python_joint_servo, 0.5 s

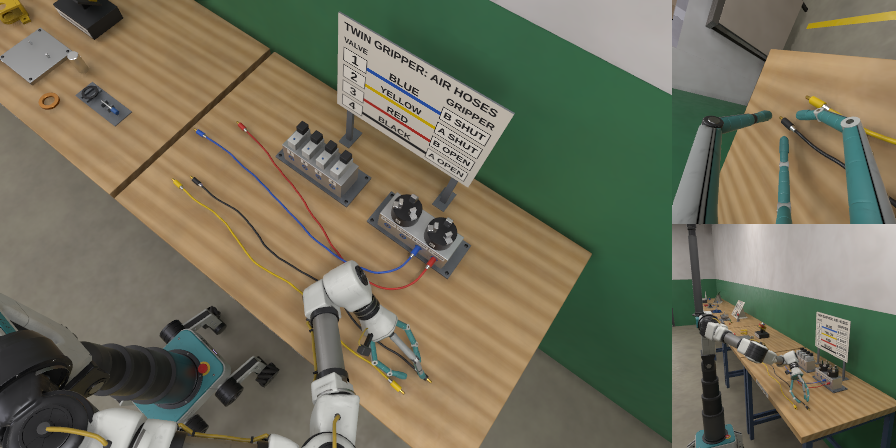R joints 73 60 -106 104 43 -107 -34, 498 -559 929, -5 -79 -62, 4 62 -79, 43, tips 0 -28 200, 24 14 200, -24 14 200. Torso joints 433. Camera 319 -464 1998, 29 25 -92, 67 -74 1
arm.servo_j([1.280, 1.047, -1.842, 1.823, 0.748, -1.864, -0.591])
arm.gripper.move(0.043)
arm.move_thumb(0.000, -0.028, 0.200)
arm.move_index(0.024, 0.014, 0.200)
arm.move_middle(-0.024, 0.014, 0.200)
torso.move(0.433)

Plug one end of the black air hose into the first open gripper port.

arm.servo_j([1.241, 1.052, -1.877, 1.754, 0.666, -1.741, -0.640])
arm.gripper.move(0.032)
arm.move_thumb(0.000, -0.021, 0.199)
arm.move_index(0.019, 0.011, 0.199)
arm.move_middle(-0.019, 0.011, 0.200)
